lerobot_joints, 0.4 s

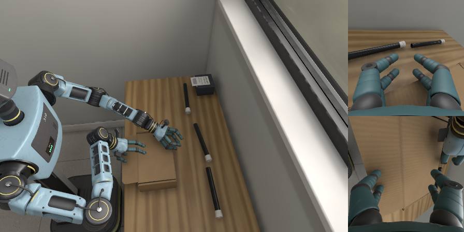R joints 68 21 -89 121 -145 96 -85, 421 2 885, 55 3 -84, 84 -1 55, 99, tips 19 -58 131, 19 57 131, -19 58 131, -19 -59 131. L joints 33 24 -47 89 19 -35 126, 641 47 863, 78 -43 -45, -37 -90 21, 30, tips 19 23 131, 19 -23 131, -19 -23 131, -19 23 131. Torso joints 670. Base. Camera 554 -543 1879, 7 60 -80, 99 -12 0
{"right_j1.pos": 68.2, "right_j2.pos": 21.4, "right_j3.pos": -89.4, "right_j4.pos": 120.8, "right_j5.pos": -144.7, "right_j6.pos": 96.1, "right_j7.pos": -84.6, "right_grip.pos": 89, "right_thumb_x.pos": 18.7, "right_thumb_y.pos": -57.6, "right_thumb_z.pos": 131.3, "right_index_x.pos": 18.6, "right_index_y.pos": 57.5, "right_index_z.pos": 131.2, "right_middle_x.pos": -18.6, "right_middle_y.pos": 58.3, "right_middle_z.pos": 130.9, "right_ring_x.pos": -18.6, "right_ring_y.pos": -59.1, "right_ring_z.pos": 130.9, "left_j1.pos": 32.8, "left_j2.pos": 24.4, "left_j3.pos": -46.9, "left_j4.pos": 89.4, "left_j5.pos": 19.2, "left_j6.pos": -35.1, "left_j7.pos": 126.5, "left_grip.pos": 26, "left_thumb_x.pos": 18.5, "left_thumb_y.pos": 23.2, "left_thumb_z.pos": 131.3, "left_index_x.pos": 18.6, "left_index_y.pos": -22.6, "left_index_z.pos": 131.0, "left_middle_x.pos": -18.6, "left_middle_y.pos": -22.7, "left_middle_z.pos": 131.0, "left_ring_x.pos": -18.6, "left_ring_y.pos": 22.8, "left_ring_z.pos": 130.6, "t1.pos": 670.1, "forward.pos": 0.0, "left.pos": 0.0, "turn_left.pos": 0.0}

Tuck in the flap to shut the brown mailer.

{"right_j1.pos": 67.9, "right_j2.pos": 19.6, "right_j3.pos": -94.0, "right_j4.pos": 117.1, "right_j5.pos": -146.8, "right_j6.pos": 94.3, "right_j7.pos": -82.3, "right_grip.pos": 89, "right_thumb_x.pos": 18.7, "right_thumb_y.pos": -57.8, "right_thumb_z.pos": 131.2, "right_index_x.pos": 18.6, "right_index_y.pos": 57.8, "right_index_z.pos": 131.2, "right_middle_x.pos": -18.6, "right_middle_y.pos": 59.1, "right_middle_z.pos": 130.6, "right_ring_x.pos": -18.6, "right_ring_y.pos": -59.8, "right_ring_z.pos": 130.2, "left_j1.pos": 32.6, "left_j2.pos": 24.1, "left_j3.pos": -46.9, "left_j4.pos": 89.0, "left_j5.pos": 18.7, "left_j6.pos": -34.9, "left_j7.pos": 126.6, "left_grip.pos": 27, "left_thumb_x.pos": 18.5, "left_thumb_y.pos": 23.7, "left_thumb_z.pos": 130.8, "left_index_x.pos": 18.6, "left_index_y.pos": -23.6, "left_index_z.pos": 130.9, "left_middle_x.pos": -18.6, "left_middle_y.pos": -22.8, "left_middle_z.pos": 131.0, "left_ring_x.pos": -18.6, "left_ring_y.pos": 22.7, "left_ring_z.pos": 130.7, "t1.pos": 669.9, "forward.pos": 0.2, "left.pos": 0.2, "turn_left.pos": 0.0}
